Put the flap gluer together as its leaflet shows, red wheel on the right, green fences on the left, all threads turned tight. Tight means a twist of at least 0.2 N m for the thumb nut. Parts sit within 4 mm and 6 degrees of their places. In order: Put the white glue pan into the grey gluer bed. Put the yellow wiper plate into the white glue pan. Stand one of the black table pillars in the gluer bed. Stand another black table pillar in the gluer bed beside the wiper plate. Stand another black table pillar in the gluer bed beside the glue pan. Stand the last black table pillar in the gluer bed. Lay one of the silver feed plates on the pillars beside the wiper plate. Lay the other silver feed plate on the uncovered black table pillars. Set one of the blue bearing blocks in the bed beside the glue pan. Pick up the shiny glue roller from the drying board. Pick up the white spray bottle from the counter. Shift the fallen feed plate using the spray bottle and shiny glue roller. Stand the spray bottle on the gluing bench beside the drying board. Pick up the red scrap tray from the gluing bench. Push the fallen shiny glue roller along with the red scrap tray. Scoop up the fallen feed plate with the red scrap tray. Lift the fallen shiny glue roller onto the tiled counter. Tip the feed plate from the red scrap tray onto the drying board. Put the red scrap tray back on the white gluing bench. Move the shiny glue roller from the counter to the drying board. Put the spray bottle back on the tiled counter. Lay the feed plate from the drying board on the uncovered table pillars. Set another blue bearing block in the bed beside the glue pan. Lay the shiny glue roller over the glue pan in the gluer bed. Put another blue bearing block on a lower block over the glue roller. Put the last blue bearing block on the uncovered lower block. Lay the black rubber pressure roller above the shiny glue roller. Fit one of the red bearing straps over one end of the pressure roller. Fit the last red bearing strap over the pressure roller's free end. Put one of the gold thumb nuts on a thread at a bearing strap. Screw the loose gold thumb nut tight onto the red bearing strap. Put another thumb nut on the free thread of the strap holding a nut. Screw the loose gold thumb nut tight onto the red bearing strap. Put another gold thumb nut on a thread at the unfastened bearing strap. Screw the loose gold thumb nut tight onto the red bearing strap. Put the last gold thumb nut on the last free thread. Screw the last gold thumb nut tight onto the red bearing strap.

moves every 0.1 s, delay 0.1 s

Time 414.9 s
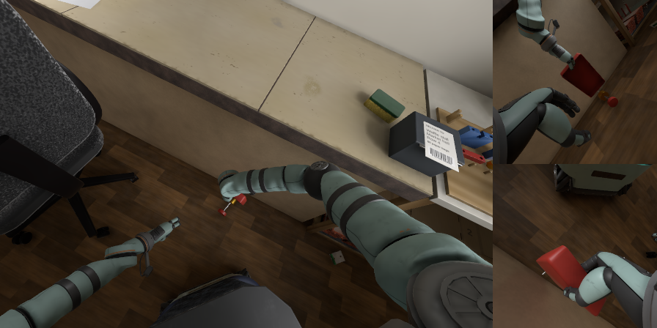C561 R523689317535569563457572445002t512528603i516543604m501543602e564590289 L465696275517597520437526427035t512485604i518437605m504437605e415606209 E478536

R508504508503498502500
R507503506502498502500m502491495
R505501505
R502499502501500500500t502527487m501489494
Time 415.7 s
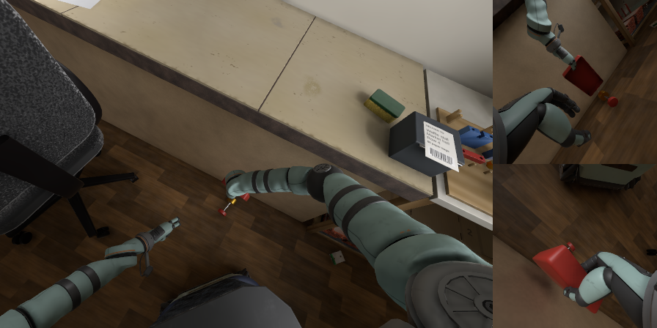C561 R526692321531568567456572447002t512529603i516543604m504543602e566591288 L465696275517597520437526427035t512485604i518437605m504437605e415606209 E478536

hold
R500501499
R500505498500500501500
R500508497500501502500
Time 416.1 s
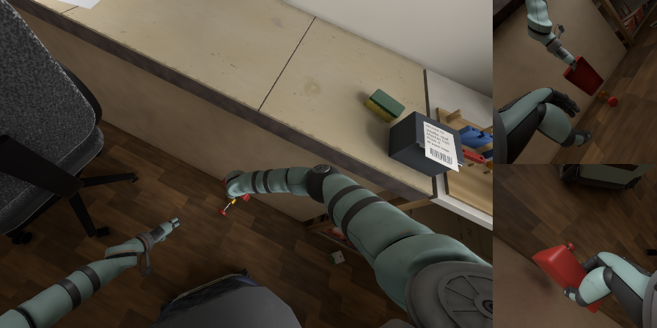C561 R526693321531568567456572447002t512529603i516543604m505543602e566591288 L465696275517597520437526427035t512485604i518437605m504437605e415606209 E478536

R500509497501501502500
R499507495
R496503493500500501500
R495500493
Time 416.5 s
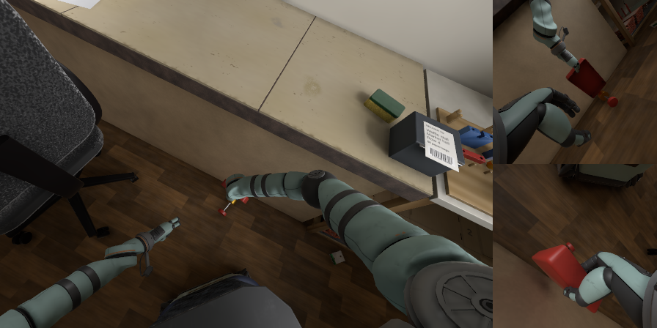C561 R526697320530568567454572448002t512529603i516543604m505543602e564594285 L465696275517597520437526427035t512485604i518437605m504437605e415606209 E478536

R495498493
R495498492
R496498492
R496498492
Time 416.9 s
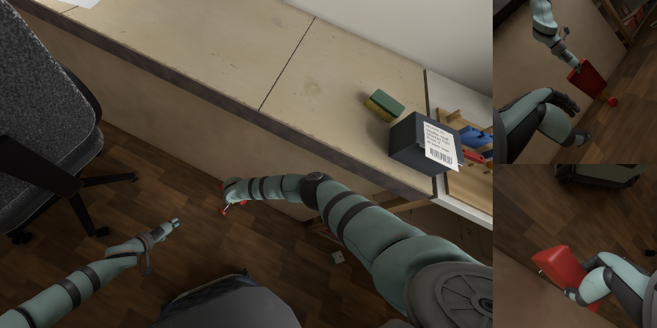C561 R523698317530568567453571448002t512528603i516543604m505543602e563595285 L465696275517597520437526427035t512485604i518437605m504437605e415606209 E478536

R495497492
R494497492
R495498492
R495498492
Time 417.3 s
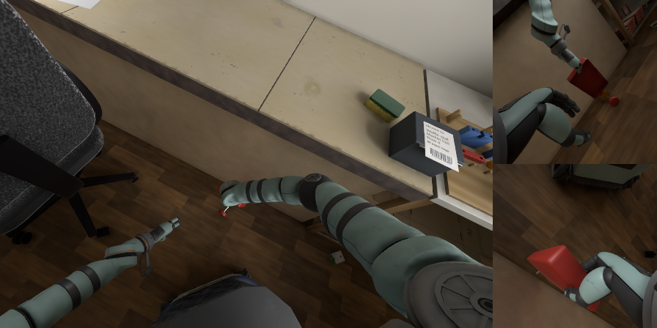C561 R521698314530568567454572448002t511528603i516543604m505543602e563595284 L465696275517597520437526427035t512485604i518437605m504437605e415606209 E478536

R495498492
R495497492
R495497492
R495498492
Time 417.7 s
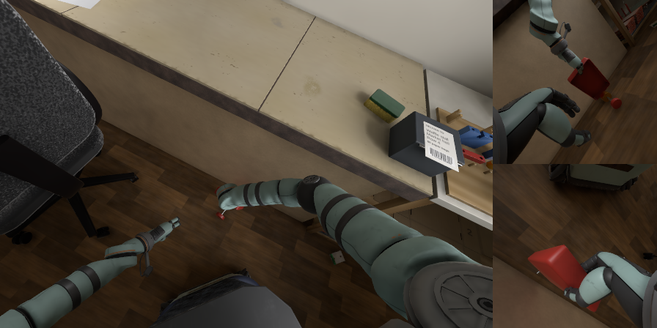C561 R519698311530568567454572448002t511528603i516543604m505543602e562596283 L465696275517597520437526427035t512485604i518437605m504437605e415606209 E478536

R495498492
R495498493
R496498494
R498497496
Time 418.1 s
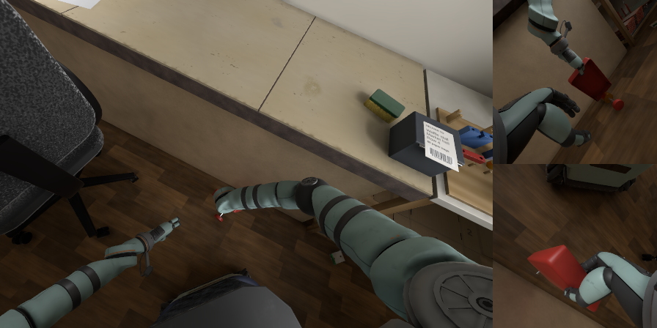C561 R517698308530568567454572448002t511528603i516544604m505543602e561597282 L465696275517597520437526427035t512485604i518437605m504437605e415606209 E478536

hold
R500498499
R500498499t504528487i500490496
hold
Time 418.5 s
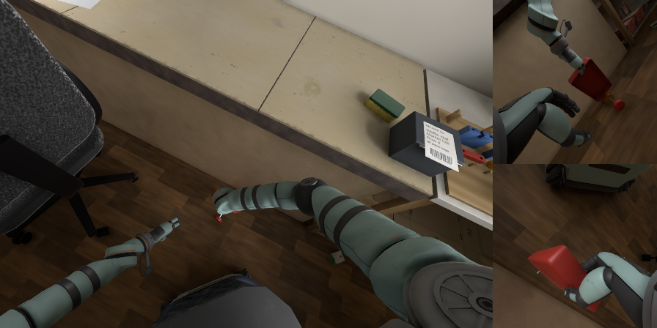C561 R516698307530568567454572448002t511528603i516543604m505543602e561597282 L465696275517597520437526427035t512485604i518437605m504437605e415606209 E478536

hold
hold
R497498498499500500500
R494498498498501500500
R492498497498501499500
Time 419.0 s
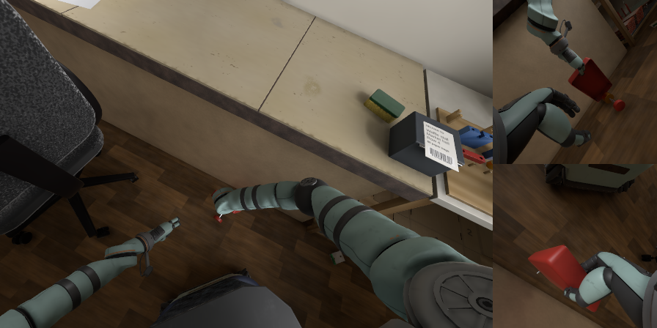C561 R516698307530568566454571447002t511528603i516543603m505543602e560597282 L465696275517597520437526427035t512485604i518437605m504437605e415606209 E478536

R491498497
R492498497498501499500
R492498497
R492498497498501500500
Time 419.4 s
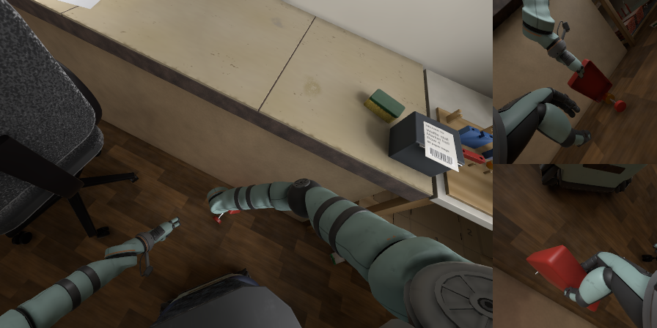C561 R512698306533569565455571447002t511528603i516544603m505542602e556598281 L466696275517597520437526427035t512485604i518437605m504437605e415606209 E478536

R491498497498501499500
R492498497498502499500t505528487i500489496
R492497497498501500500
R491497497497501500500
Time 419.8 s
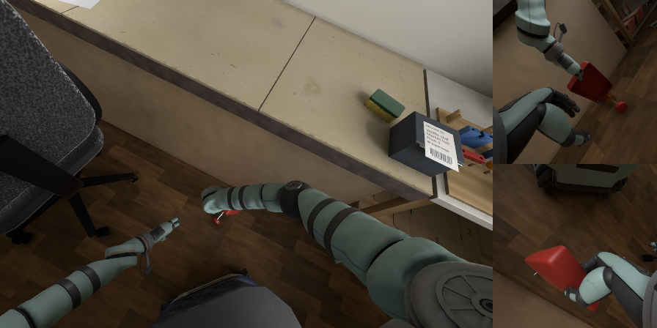C561 R509698306535569563455571446002t511528603i517544604m505542602e551598279 L466696275517597520437526427035t512485604i518437605m504437605e415606209 E478536

R491498497497501499500
R492498497498501499500
R492498496498501500500
R492498496498502500500
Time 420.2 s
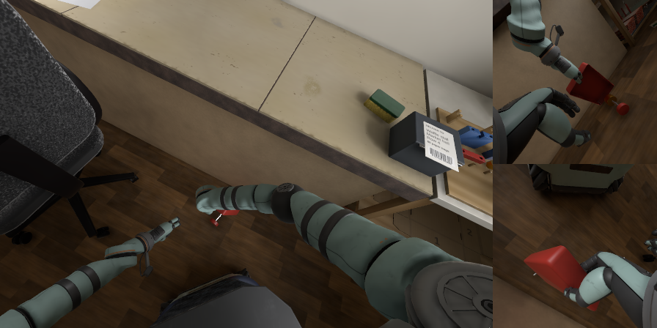C561 R505699305538570560456571445003t511528603i517545604m505542602e545599278 L466696275517597520437526427035t512485604i518437605m504437605e415606209 E478536

R492498498498501499500t506529487m499491495
R492498497498501499500
R494497497498501500500
R497497498m498488492
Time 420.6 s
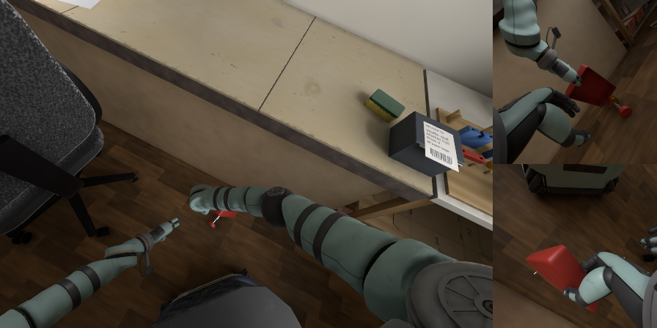C561 R501699304540571558457571444003t513528603i517544604m507542602e539599275 L466696275517597520437526427035t512485604i518437605m504437605e415606209 E478536

hold
Rt505529486i500490496m498489493
Ri500489496m500493496
hold
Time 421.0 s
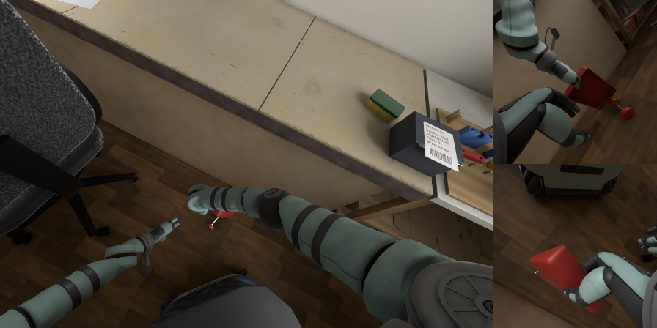C561 R500699304540571557456570444002t512528603i517544604m504542602e538599274 L466696275517597520437526427035t512485604i518437605m504437605e415606209 E478536

Ri499491497
hold
hold
hold
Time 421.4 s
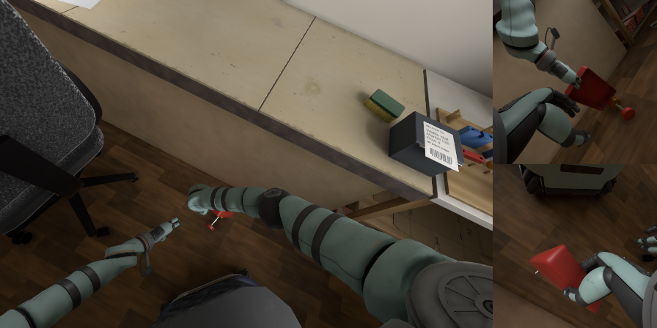C561 R500699304540571557456570444003t512528603i518545604m504542602e538599274 L466696275517597520437526427035t512485604i518437605m504437605e415606209 E478536

hold
hold
hold
hold
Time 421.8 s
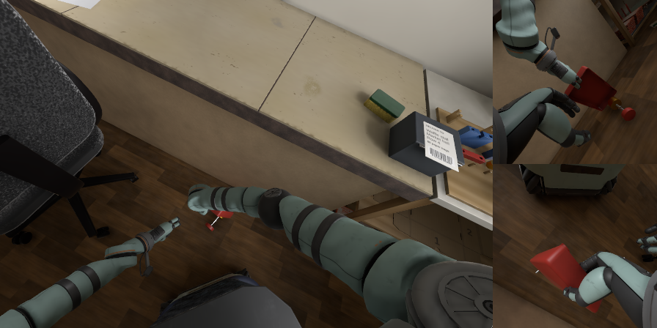C561 R500699304540572557456570444003t512528603i518545605m504542602e538599274 L466696275517597520437526427035t512485604i518437605m504437605e415606209 E478536

R504496500
R508495501499501500500
R513494503
R517494504499501501500e517497512
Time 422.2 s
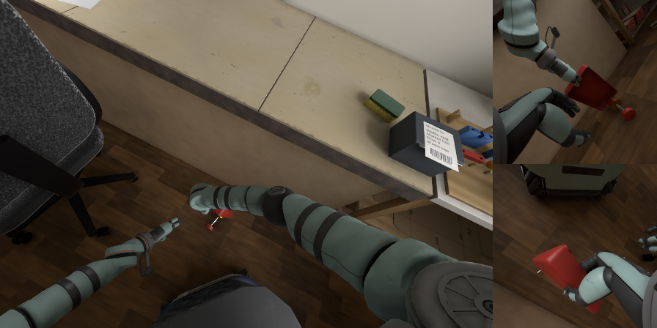C561 R503698304541572556456569443003t513528603i518545604m504543602e540599276 L466696275517597520437526427035t512485604i518437605m504437605e415606209 E478536

R518494505e518496512
R518494505499501501500e518497510
R518494505
R518494505500501500500
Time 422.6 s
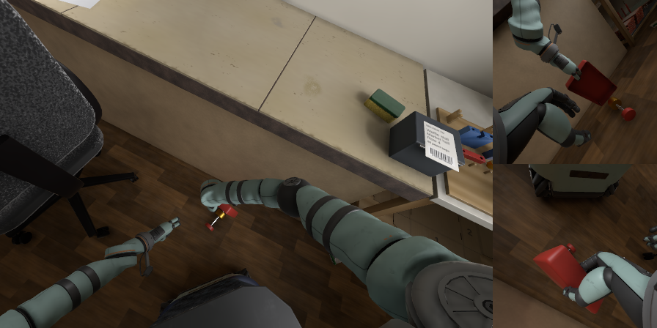C561 R510696306540573555454568443003t513528603i518544604m504543602e549597281 L466696275517597520437526427035t512485604i518437605m504437605e415606209 E478536

R519494505499502500500
R519494504
R518494504499501501500
R517494505
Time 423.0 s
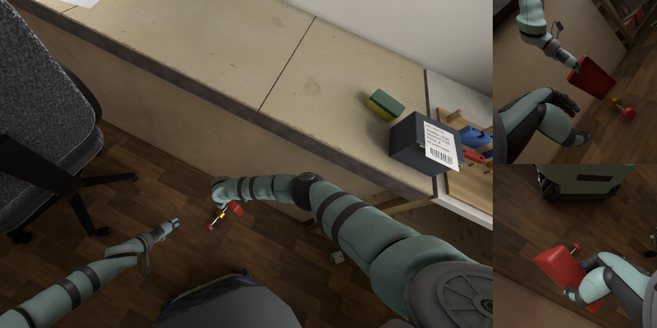C561 R518695309541574553452567443003t513528603i518544604m504543602e558595284 L465696275517597520437526427035t512485604i518437605m504437605e415606209 E478536

R515497504
R512500503500501500500
R507505501
R502510500
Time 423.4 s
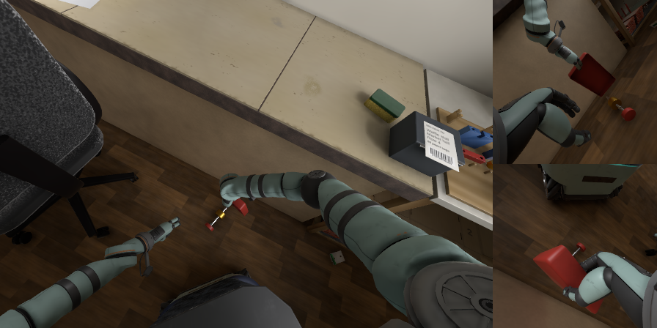C561 R524695311541575552451566443003t513528603i518544604m504543602e564594285 L465696275517597520437526427035t512485604i518437605m504437605e415606209 E478536

R500512499
R500512498i499490496m500493497
R499509498
R499506499
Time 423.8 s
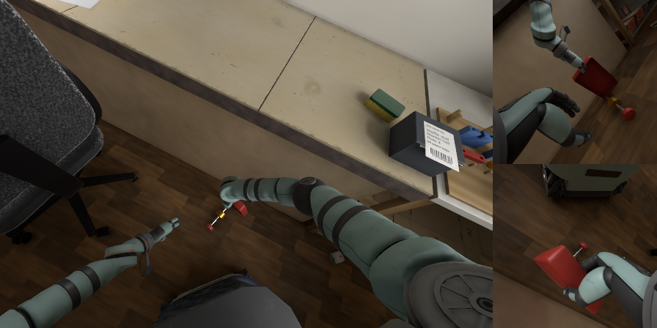C561 R525701310541575552451566443003t513528603i518544604m504543602e559597282 L466696275517597520437526427035t512485604i518437605m504437605e415606209 E478536

R500502499
hold
hold
R499497496
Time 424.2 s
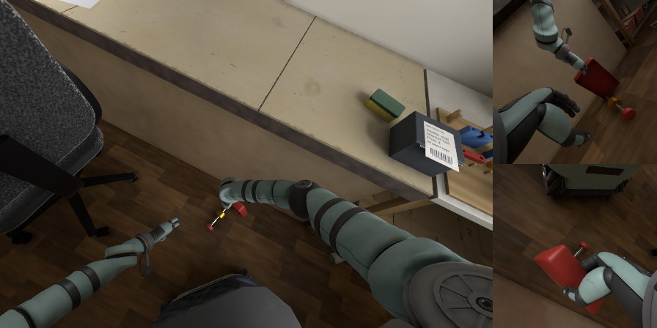C561 R524703310541575552451566443003t513528603i518544604m503543602e557598280 L465696275517597520437526427035t512485604i518437605m504437605e415606209 E478536

R497498494501499499500
R496498493501499498500
R495498492501499498500
R495498491501499498500
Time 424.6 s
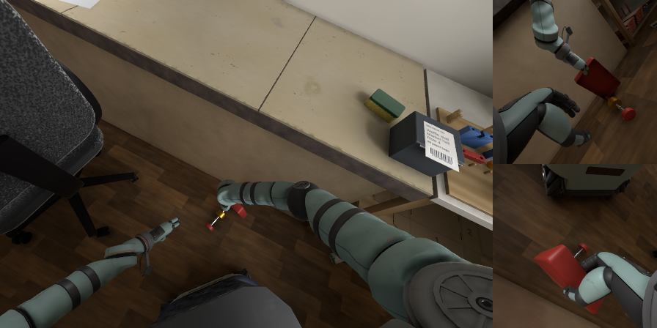C561 R523703308542574553453568443003t513528603i518544604m503543602e556599280 L466696275517597520437526427035t512485604i518437605m504437605e415606209 E478536

R496498491501499498500
R496498492
R496497493500499499500
R497494494
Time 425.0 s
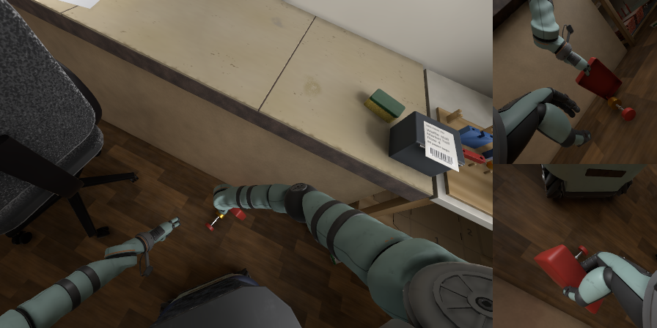C561 R521703305542572555455569443003t513528603i518544604m503543602e555600279 L466696275517597520437526427035t512485604i518437605m504437605e415606209 E478536

R497491496500500499500
R499489498499500499500
R499488499
R498488498499500500500
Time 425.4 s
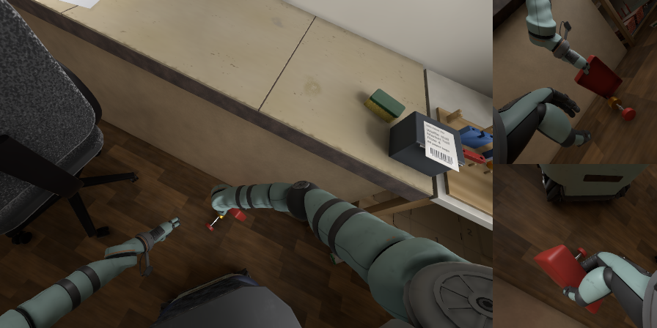C561 R520700303543572554456569442003t513528603i518544604m503543603e556599280 L466696275517597520437526427035t512485604i518437605m504437605e415606209 E478536

R499488498
R498488497
R498488497t502528487e501495507
R498488496
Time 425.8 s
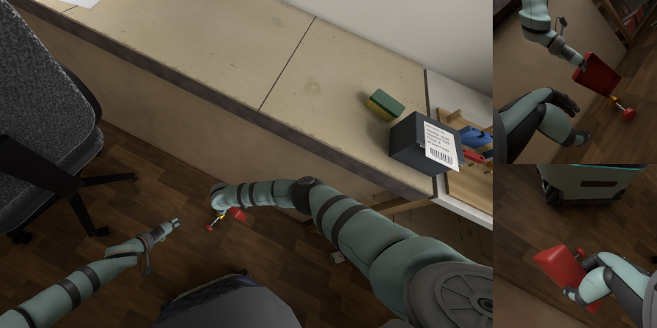C561 R519696303543572554456569442003t513528603i518544604m503543603e558597282 L466696275517597520437526427035t512485604i518437605m504437605e415606209 E478536

R498489496
R497489497
R497489496
R497489495
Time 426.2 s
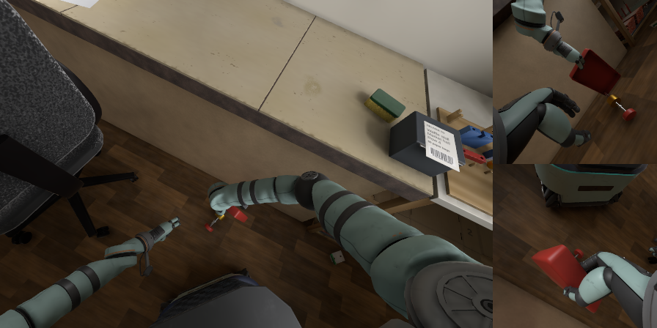C561 R518692301543573554456569442003t513528603i518544604m503543603e560595285 L466696275517597520437526427035t512485604i518437605m504437605e415606209 E478536

R497489495
R497490495
R497490495
R497490495
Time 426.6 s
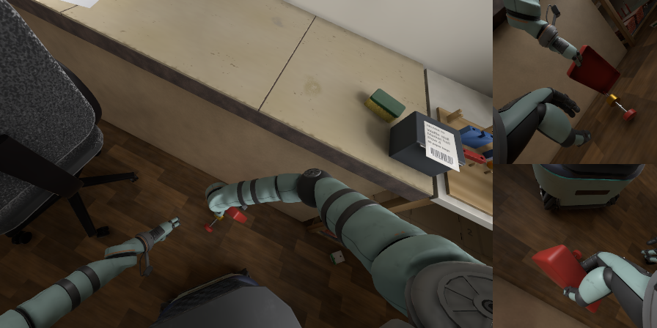C561 R516688299543572554456569442003t513528603i518544604m503543603e561593286 L466696275517597520437526427035t512485604i518437605m504437605e415606209 E478536

R497490495
R496490495
R496490495
R496491495
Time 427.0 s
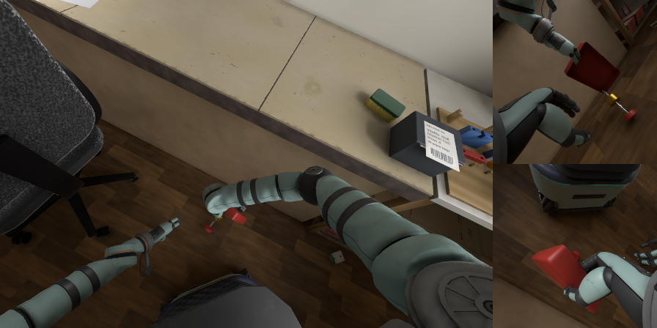C561 R515685298543572554456569442003t513528603i518544604m503543603e562592287 L466696275517597520437526427035t512485604i518437605m504437605e415606209 E478536

R497493495
R498495497
hold
R500498499
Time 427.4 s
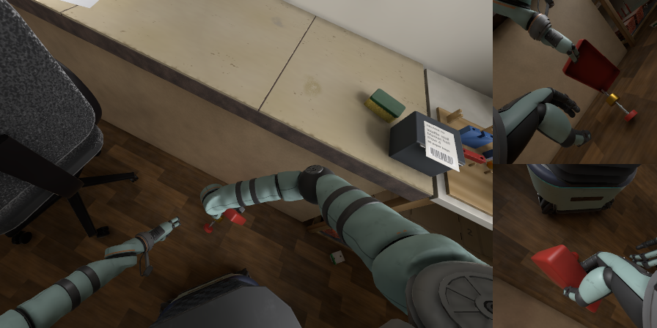C561 R514683296543572554457569442003t513528603i518544604m503543603e562592287 L466696275517597520437526427035t512485604i518437605m504437605e415606209 E478536

R501498499499500500500
hold
hold
hold
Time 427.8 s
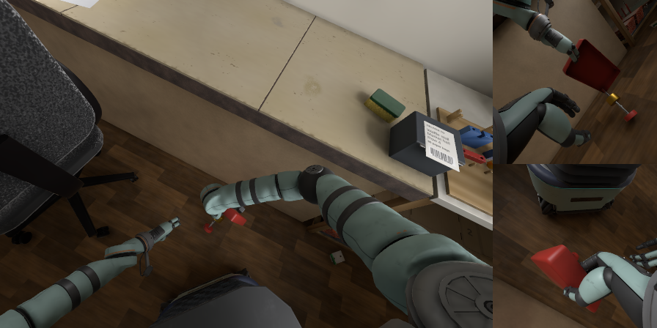C561 R514683296543573553457569442003t513528603i518544604m503543603e562592287 L466696275517597520437526427035t512485604i518437605m504437605e415606209 E478536

R498495499500502501500i499491497m501491496
R497492498500504501500
R497490498499504501500
R496490498499504501500
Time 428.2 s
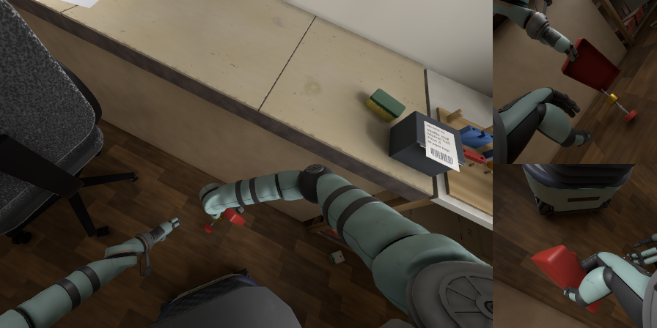C561 R513681296545573552454568443003t512528603i519545605m502543603e562591288 L466696275517597520437526427035t512485604i518437605m504437605e415606209 E478536

R495492496500503500500
R495493495
R495493494
R495493494501500499500
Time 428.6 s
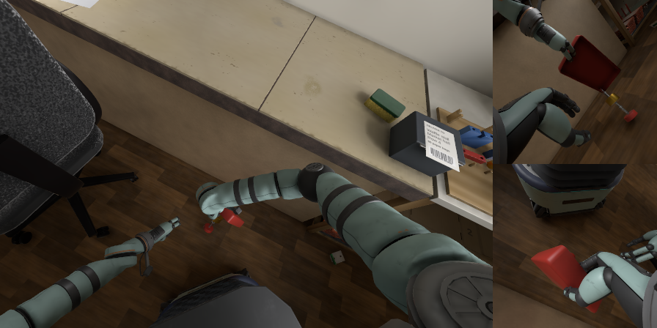C561 R511679294547573550452568445003t512528603i519545605m502543603e561591288 L466696275517597520437526427035t512485604i518437605m504437605e415606209 E478536

R495494494
R495494494
R495494493
R494494493501501500500
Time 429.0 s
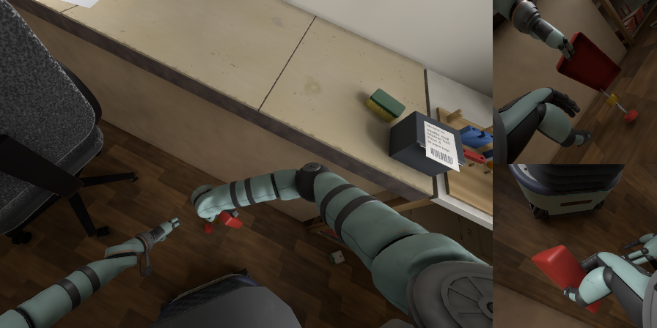C561 R509677292547572551453569446003t512528603i519545605m502543603e559591288 L466696275517597520437526427035t512485604i518437605m504437605e415606209 E478536

R494495494
R495495494500500499500
R495495493
R495495493501500500500
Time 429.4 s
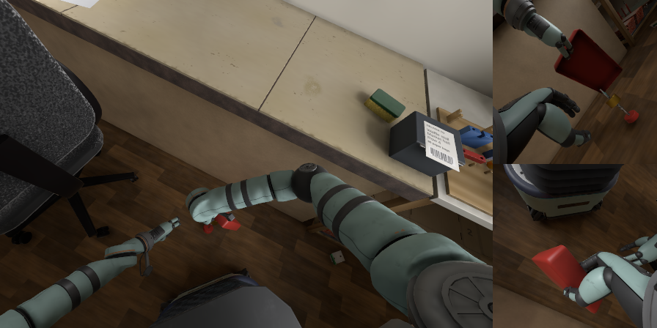C561 R506675289548571551453570446003t512528603i519545605m502543603e557591288 L466696275517597520437526427035t512485604i518437605m504437605e415606209 E478536

R495495493
R495495493501500499500
R495496494
R496496495
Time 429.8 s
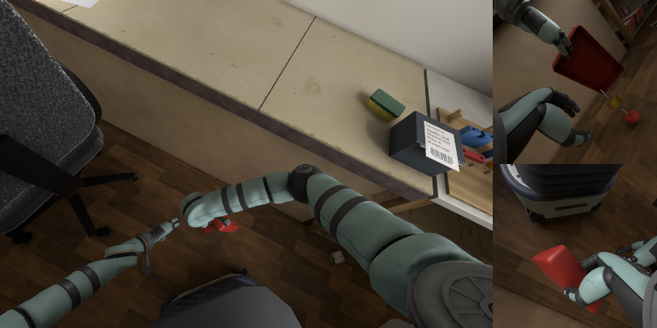C561 R504674287549570552454571448003t512528603i519545605m502543603e555592287 L466696275517597520437526427035t512485604i518437605m504437605e415606209 E478536

R498497497i498490496m503491495
hold
Rt502528487m501490494
Rm498488492
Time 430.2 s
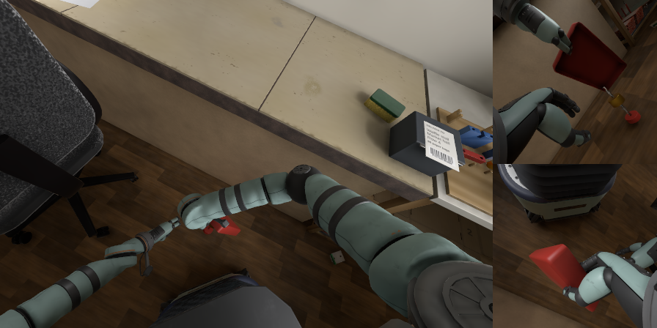C561 R503674286549570552454572448003t513528603i518544604m507544603e554592287 L466696275517597520437526427035t512485604i518437605m504437605e415606209 E478536

hold
hold
Rm501490494
hold
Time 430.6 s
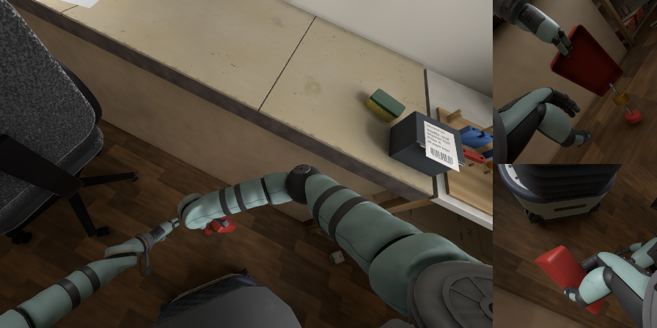C561 R503674286549570552454571447003t512528603i518544604m503543602e554592287 L466696275517597520437526427035t512485604i518437605m504437605e415606209 E478536

hold
Rm503491496
hold
hold
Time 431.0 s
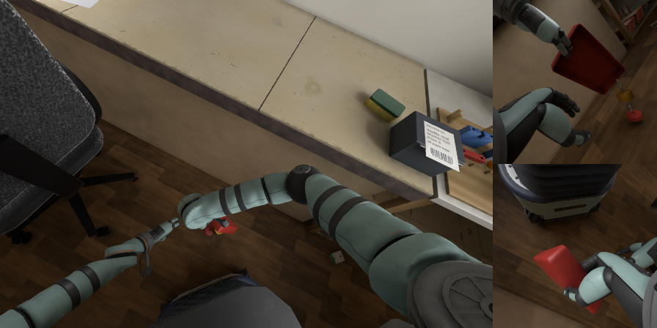C561 R503674286549570552454571447003t513528603i518544604m504543602e554592287 L466696275517597520437526427035t512485604i518437605m504437605e415606209 E478536

Rm499488493
hold
hold
hold
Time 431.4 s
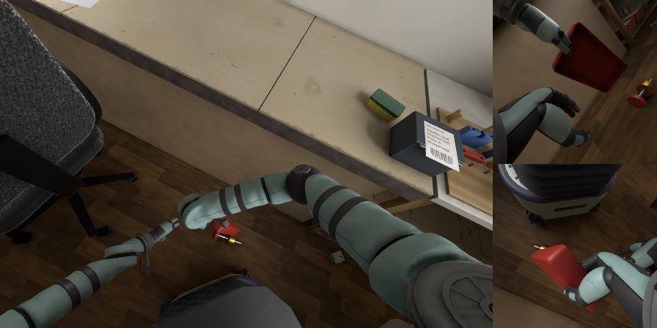C561 R503674286549570552454571447003t513528603i518544604m505543602e554592287 L466696275517597520437526427035t512485604i518437605m504437605e415606209 E478536

hold
hold
hold
hold
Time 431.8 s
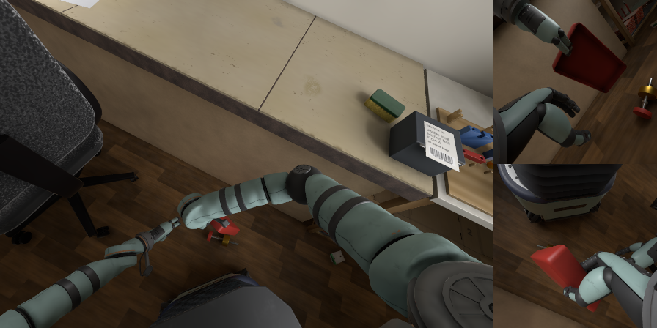C561 R503674286549570552454571447003t512528603i518544604m505543602e554592287 L466696275517597520437526427035t512485604i518437605m504437605e415606209 E478536

hold
hold
B498500500
B487500500
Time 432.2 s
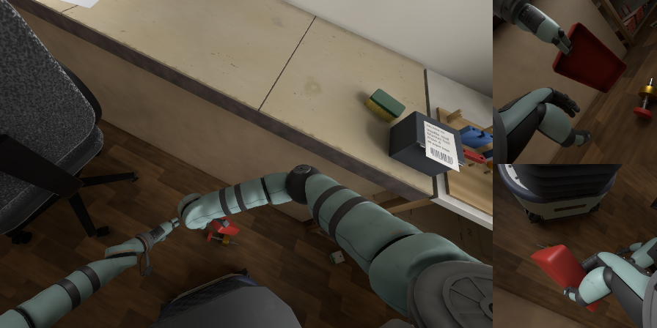C561 R503674286549570552454571447003t512528603i518544604m505543602e554592287 L466696275517597520437526427035t512485604i518437605m504437605e415606209 E478536

B472500500
B461500500
B459500500
B467500500
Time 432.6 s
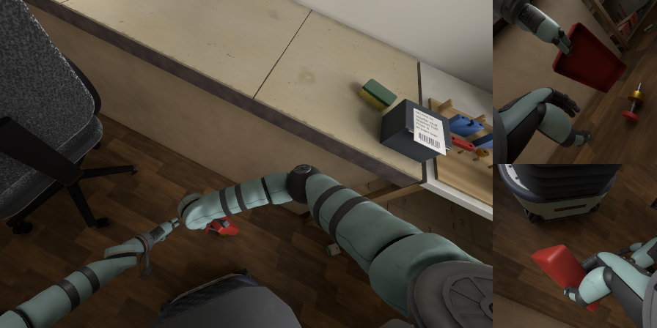C561 R503673286549570552454572448003t512528603i518544604m505543602e553592290 L466695275517596520437526427035t512485604i518437605m504437605e414606211 E478536

R500500501500500499500 B483500501
hold
hold
hold
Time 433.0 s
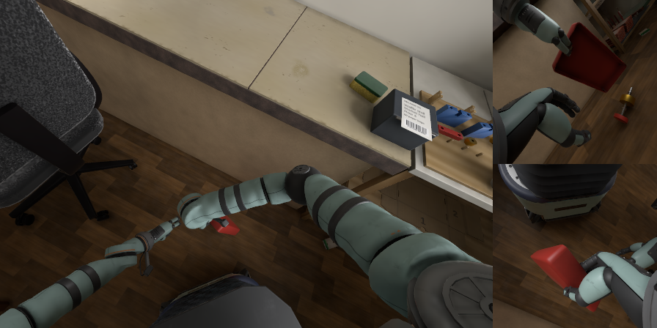C561 R503674286549570552454572448003t512528603i518544604m505543602e553592287 L466696275517597520437526427035t512485604i518437605m504437605e415606209 E478536

R500496498
hold
hold
hold
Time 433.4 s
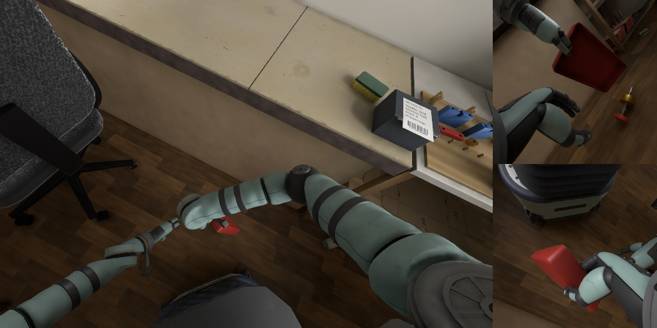C561 R503674286549569552454572448003t512528603i518544604m505543602e553592287 L466696275517597520437526427035t512485604i518437605m504437605e415606209 E478536

hold
hold
R504499499500505500500
R508500499500510500500t504528487i499491497
R511501499500515501500
